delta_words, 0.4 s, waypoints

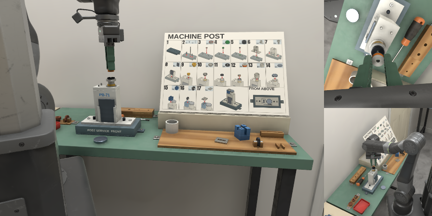R -165 82 754, 0 100 0, -38 0 93, 18. Camera 303, 0 28 96, 100 1 0

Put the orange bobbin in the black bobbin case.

R down 7 near 1 tipaway 3 tipleft 1 close 10
